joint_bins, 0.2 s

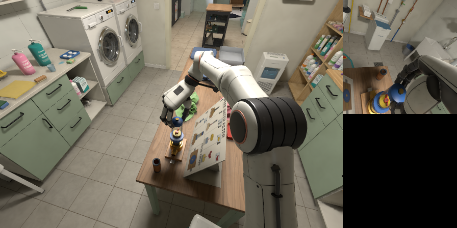R joints -34 36 71 -3 110 -154, 473 412 257, 0 -1 -100, -85 53 -1, 46, tips 21 33 176, 34 99 178, 9 100 177, -15 61 79, -31 59 72. Torso joints 568. Camera 13 197 817, 62 33 -71, 47 -88 0

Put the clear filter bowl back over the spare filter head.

128 131 134 133 117 128 58 128 128 128 128 128 128 128 128 128 128 128 128 128 128 128 128
